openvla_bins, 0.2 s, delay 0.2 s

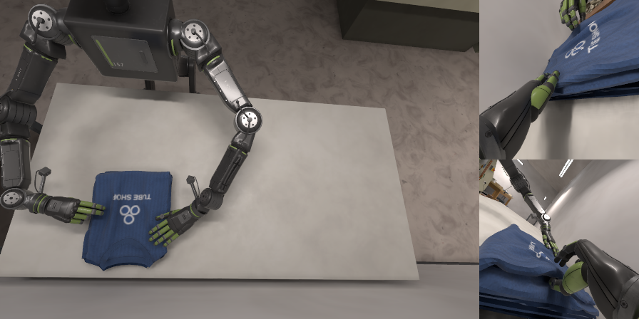R -502 178 791, 58 37 73, 79 -5 -60, 32, tips 15 23 125, 24 71 125, 6 70 125, -10 40 66, -21 39 60. L -250 249 877, -33 44 84, 77 -38 50, 30, tips 56 -104 74, 26 -144 96, 4 -153 102, -18 -145 98, -40 -123 86. Base. Camera 1740, 10 -31 -95

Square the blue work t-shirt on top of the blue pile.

128 128 128 128 128 128 48 128 130 128 128 126 128 128 126 128 128 128 128 128 128 128 128 128 128 128 128 128 76 128 128 128 128 128 128 128 128 128 128 127 127 128 128 128 128 128 128
